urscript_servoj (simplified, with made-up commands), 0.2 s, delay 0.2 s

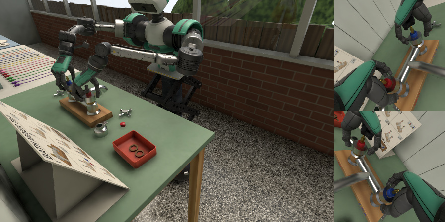R joints 113 40 -94 92 82 -60 29, 615 -91 961, -1 -2 -100, 89 45 -2, 50, tips 15 14 124, 24 79 125, 6 79 125, -10 41 59, -21 40 54. L joints 99 39 -76 90 76 -67 19, 617 87 962, -1 0 -100, -84 54 1, 51, tips 15 -13 124, 24 -78 125, 6 -79 125, -10 -41 59, -22 -40 54. Torso joints 183. Base. Camera 943 839 1380, -61 -56 -56, -66 75 -4
right: servoj([1.9666, 0.7042, -1.6459, 1.6101, 1.4248, -1.0547, 0.5022])
right: rq_move(122)
right: set_thumb([0.015, 0.014, 0.124])
right: set_index([0.024, 0.079, 0.125])
right: set_middle([0.006, 0.079, 0.125])
right: set_ring([-0.010, 0.041, 0.059])
right: set_little([-0.021, 0.040, 0.054])
left: servoj([1.7262, 0.6892, -1.3324, 1.5788, 1.3347, -1.1704, 0.3363])
left: rq_move(120)
left: set_thumb([0.015, -0.013, 0.124])
left: set_index([0.024, -0.078, 0.125])
left: set_middle([0.006, -0.079, 0.125])
left: set_ring([-0.010, -0.041, 0.059])
left: set_little([-0.022, -0.040, 0.054])
set_torso([0.183])
set_base([0.000, 0.000, 0.0000])

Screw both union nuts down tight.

right: servoj([1.8034, 0.5901, -1.4332, 1.2165, 1.9524, -1.2364, -0.7213])
right: rq_move(123)
right: set_ring([-0.010, 0.040, 0.066])
right: set_little([-0.022, 0.040, 0.057])
left: servoj([1.8027, 0.5447, -1.4384, 1.6064, 0.9844, -1.5497, 1.2934])
left: rq_move(124)
left: set_thumb([0.015, -0.014, 0.124])
left: set_middle([0.006, -0.078, 0.125])
left: set_ring([-0.010, -0.040, 0.064])
left: set_little([-0.021, -0.040, 0.057])
set_torso([0.185])
